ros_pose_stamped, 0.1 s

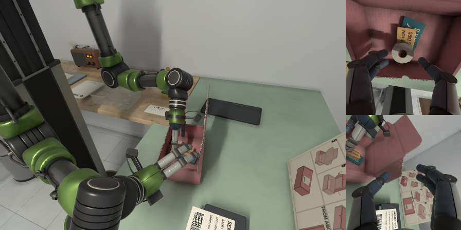R 520 -189 218, 58 81 -11, 43 -19 88, 55, tips 0 -37 146, 12 36 147, -12 35 147. L 460 10 79, 1 0 -100, 1 -100 0, 64, tips 0 41 145, 12 -40 147, -12 -40 147. Base. Camera 580 -496 588, -21 78 -59, 97 23 -4
right_pose: {position: {x: 0.5200, y: -0.1890, z: 0.2178}, orientation: {x: 0.388, y: 0.635, z: 0.666, w: 0.049}}
right_gripper: {position: 0.0554}
right_thumb: {thumb_x: 0.0000, thumb_y: -0.0371, thumb_z: 0.1459}
right_index: {index_x: 0.0115, index_y: 0.0355, index_z: 0.1468}
right_middle: {middle_x: -0.0115, middle_y: 0.0353, middle_z: 0.1470}
left_pose: {position: {x: 0.4600, y: 0.0096, z: 0.0786}, orientation: {x: -1.000, y: -0.005, z: -0.006, w: 0.002}}
left_gripper: {position: 0.0636}
left_thumb: {thumb_x: 0.0000, thumb_y: 0.0407, thumb_z: 0.1453}
left_index: {index_x: 0.0115, index_y: -0.0398, index_z: 0.1466}
left_middle: {middle_x: -0.0115, middle_y: -0.0400, middle_z: 0.1466}
base: {forward: 0.0000, left: 0.0000, turn_left: 0.000}

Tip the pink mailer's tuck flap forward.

right_pose: {position: {x: 0.5485, y: -0.1535, z: 0.2357}, orientation: {x: 0.417, y: 0.638, z: 0.647, w: 0.019}}
right_gripper: {position: 0.0555}
right_thumb: {thumb_x: 0.0000, thumb_y: -0.0377, thumb_z: 0.1460}
right_index: {index_x: 0.0115, index_y: 0.0357, index_z: 0.1468}
right_middle: {middle_x: -0.0115, middle_y: 0.0355, middle_z: 0.1470}
left_pose: {position: {x: 0.4550, y: 0.0000, z: 0.1074}, orientation: {x: -0.988, y: 0.113, z: -0.095, w: 0.047}}
left_gripper: {position: 0.0561}
left_thumb: {thumb_x: 0.0000, thumb_y: 0.0368, thumb_z: 0.1453}
left_index: {index_x: 0.0115, index_y: -0.0369, index_z: 0.1466}
left_middle: {middle_x: -0.0115, middle_y: -0.0371, middle_z: 0.1466}
base: {forward: -0.0001, left: 0.0001, turn_left: 0.000}
